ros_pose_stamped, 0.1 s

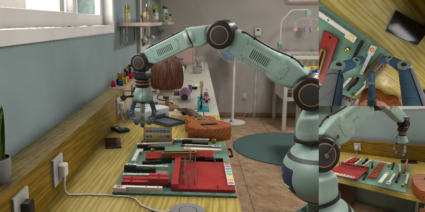R 582 -201 114, 1 0 -100, 9 -100 0, 41, tips 0 -28 147, 25 14 147, -25 14 147. Base. Camera 371 1483 521, 8 -98 -20, -100 -8 -1
pose: {position: {x: 0.5821, y: -0.2005, z: 0.1137}, orientation: {x: -0.999, y: -0.047, z: -0.004, w: 0.001}}
gripper: {position: 0.0412}
thumb: {thumb_x: 0.0000, thumb_y: -0.0283, thumb_z: 0.1468}
index: {index_x: 0.0249, index_y: 0.0145, index_z: 0.1467}
middle: {middle_x: -0.0248, middle_y: 0.0144, middle_z: 0.1467}
base: {forward: 0.0000, left: 0.0000, turn_left: 0.000}

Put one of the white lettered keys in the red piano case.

pose: {position: {x: 0.5837, y: -0.2044, z: 0.1058}, orientation: {x: -0.999, y: -0.047, z: -0.004, w: 0.001}}
gripper: {position: 0.0413}
thumb: {thumb_x: 0.0000, thumb_y: -0.0284, thumb_z: 0.1468}
index: {index_x: 0.0249, index_y: 0.0139, index_z: 0.1472}
middle: {middle_x: -0.0246, middle_y: 0.0148, middle_z: 0.1472}
